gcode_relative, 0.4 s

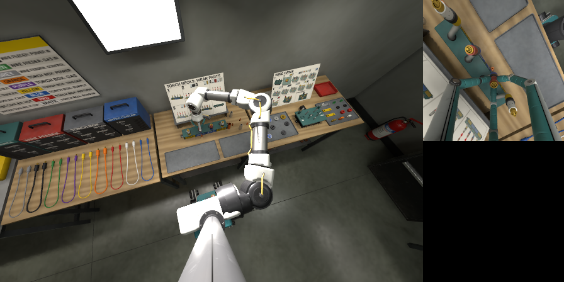R 562 -92 147, -2 -2 -100, -42 91 -1, 16, tips 0 -13 199, 13 8 199, -13 8 198. Base. Camera 47 -24 1081, 38 -12 -92, -30 -95 0

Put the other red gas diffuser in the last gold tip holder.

G91 G1 X0.0 Y0.0 Z0.0 A0.1 B0.0 C1.0 S17.1
M100 (thumb) 0.0 -10.5 3.1
M100 (index) 13.9 8.3 4.9
M100 (middle) -12.9 8.2 4.7
